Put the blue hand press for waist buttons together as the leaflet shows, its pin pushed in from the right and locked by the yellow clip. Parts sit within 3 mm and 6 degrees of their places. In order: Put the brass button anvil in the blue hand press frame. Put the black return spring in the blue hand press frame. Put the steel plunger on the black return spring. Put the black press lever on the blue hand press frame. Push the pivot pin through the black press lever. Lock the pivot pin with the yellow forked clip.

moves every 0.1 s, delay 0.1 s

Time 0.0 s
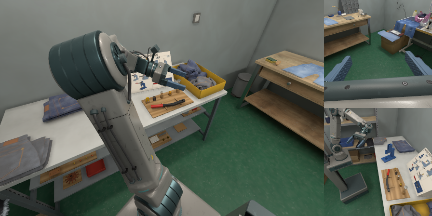C544 R519582373595528483485491402110e465530302 E450543

hold
R500504505500498501500
R499509513499495502495
R498518525499492503500
R497525537498488504490
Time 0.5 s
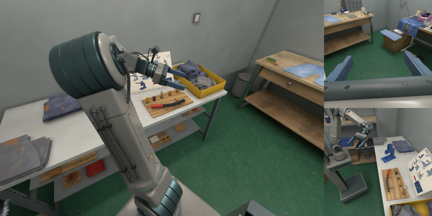C544 R519584376595530487490490401105e464531303 E450543

R497531545498485505500
R497534549498483506491
R496536550498482506500
R495537551498481506490
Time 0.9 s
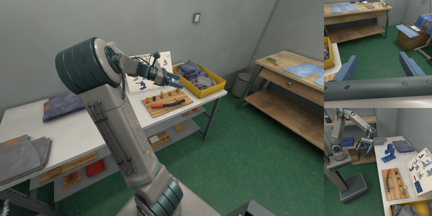C544 R517597395593536506511487401086e459536312 E450543

R495537551498481507500
R495536551497482507491
R495536551498482507500
R494536551498482506490
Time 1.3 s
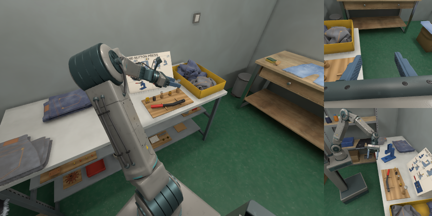C544 R515612415586544527536486408067e457542322 E450543

R494536550498481506500
R493536550498481507491
R493536550498481507500
R493536550498482507492
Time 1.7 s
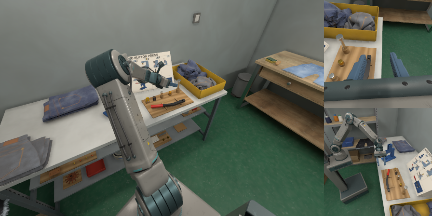C544 R513629439570553547562488422048e459552337 E450543

R493536550498482506500
R493536550498482506500
R493536549498481506500
R493536548497481507500
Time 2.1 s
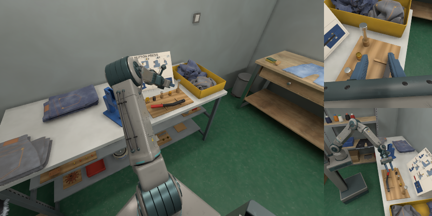C544 R510642456554560559578491438040e464559347 E450543

R493537546497482507500
R494537544498483506500
R495535538499484506500
R496530531499486505500
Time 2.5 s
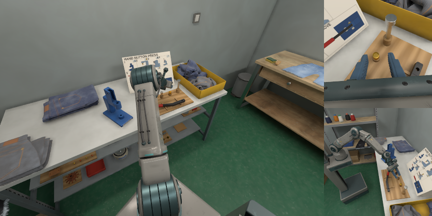C544 R507660476531567568592497461040e483575361 E450543

R499522521499489504500
R499517514500492503500
R499509508
R499504503
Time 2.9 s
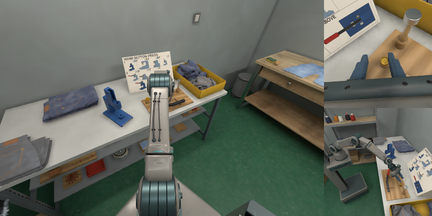C544 R507667483521568570596500471040e493583365 E450543

R500500500500499500500
hold
hold
hold
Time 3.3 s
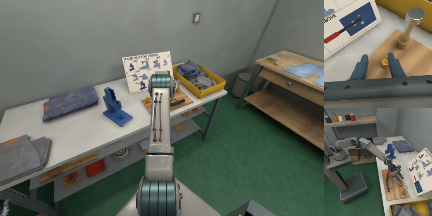C544 R507667483520568570596500472040e494583365 E450543

R498499500
R498499500 B500500498
R497500500 B501500496
R497500499 B501500493
R496500499500499500500 B501500491
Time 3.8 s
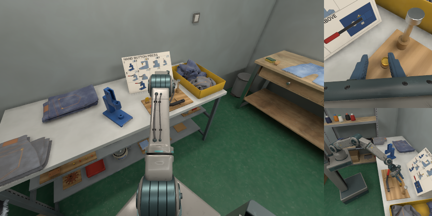C544 R506667483520568570596500472040e493583365 E450543

R494500499 B502500488
R491500499500498500500 B502500487
R487500499500498500500 B502500485
R483499498500498500500 B502500484
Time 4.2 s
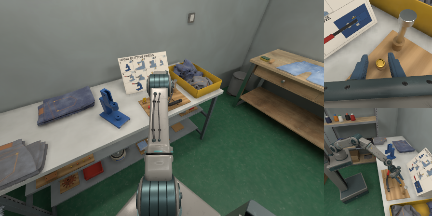C544 R503667483519568571597500474040e492583365 E450543

R481499497500497500500 B503500482
R478501497500497500500 B503500481
R478501497500497500500 B504500480
R475500496500496500500 B504500479
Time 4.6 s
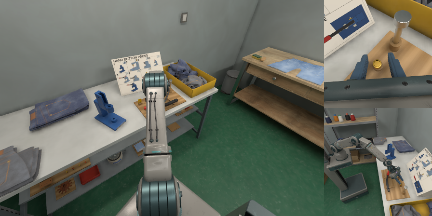C544 R495667482516568572597500478040e487582364 E450543

R473499496500496500500 B504500477
R472500495500496500500 B503500476
R471499494500496500500 B504500475
R470500494500495500500 B504500475
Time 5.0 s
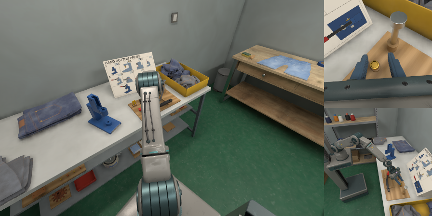C544 R483667480511568572599500484040e480580363 E450543

R468500493500495500500 B504500475
R467501492500495500500 B504500475
R466499492500495500500 B504500475
R466500491500495500500 B504500475
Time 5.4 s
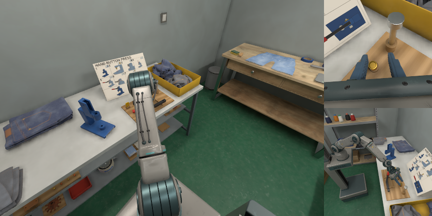C544 R471667477507568573600500491040e474578361 E450543

R468500491500495500500 B504500475
R468500490500495500500 B504500475
R468500490500495500500 B504500476
R468499489500495500500 B504500477
